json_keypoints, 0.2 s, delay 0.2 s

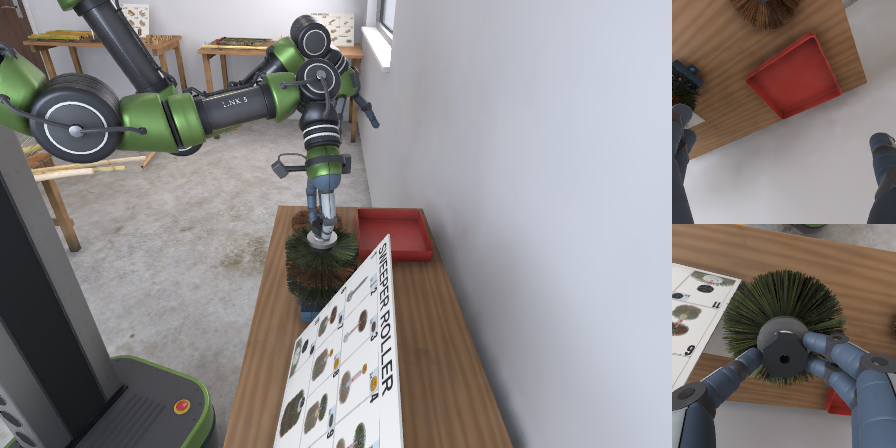R 593 169 211, 0 1 -100, -55 84 1, 35, tips 0 -27 145, 12 25 147, -12 25 147. L 557 487 274, 35 -13 -93, 34 94 0, 126, tips 0 85 140, 12 -84 141, -12 -84 141. Base. Camera 802 -397 601, -26 80 -54, 94 33 3
{"right": {"points": [592.9, 168.0, 331.4, 607.8, 145.7, 211.2, 577.5, 192.0, 211.6], "thumb": [0.0, -27.2, 145.4], "index": [11.5, 25.3, 146.5], "middle": [-11.5, 25.1, 146.9]}, "left": {"points": [515.0, 502.0, 385.6, 581.8, 555.6, 274.3, 532.7, 418.0, 274.4], "thumb": [0.0, 85.0, 139.9], "index": [11.5, -83.9, 140.9], "middle": [-11.5, -83.9, 140.9]}, "base": [0.0, 0.0, 0.000]}

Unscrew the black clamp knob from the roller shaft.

{"right": {"points": [592.7, 168.7, 332.5, 605.4, 155.3, 212.5, 580.1, 181.6, 212.4], "thumb": [0.0, -14.8, 142.4], "index": [11.5, 16.1, 144.6], "middle": [-11.5, 15.3, 144.1]}, "left": {"points": [514.9, 502.1, 385.7, 581.7, 555.6, 274.3, 532.6, 418.0, 274.5], "thumb": [0.0, 85.3, 139.8], "index": [11.5, -84.5, 140.8], "middle": [-11.5, -84.5, 140.8]}, "base": [0.1, 0.1, 0.000]}
